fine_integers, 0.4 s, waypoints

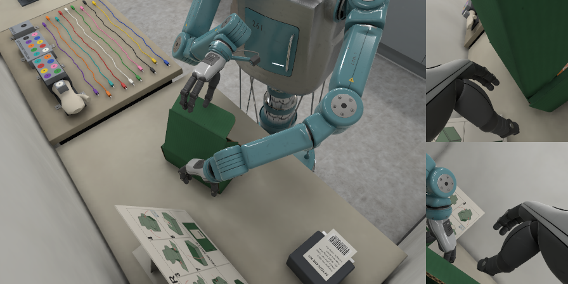R 497 27 1093, 57 4 -82, 82 6 58, 62, tips 15 8 125, 21 85 125, 4 85 125. L 603 103 887, 14 2 -99, -11 99 0, 77, tips 15 -1 124, 21 -92 126, 4 -92 126. Base. Camera 864 461 1700, -40 -43 -81, -65 75 -8
49707,2710,109263,18077,19463,6154,6164,1499,819,12464,2136,8485,12536,364,8481,12542,60256,10341,88707,-1708,29951,145,7651,1523,-69,12416,2094,-9236,12552,422,-9203,12557,0,0,0

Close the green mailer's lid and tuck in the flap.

47191,2624,105009,18390,19804,5685,6196,1489,847,12464,2135,8504,12536,366,8499,12546,58313,7679,85337,-1680,29618,179,7647,1535,-31,12416,2139,-9182,12541,447,-9191,12570,-2,-1,0
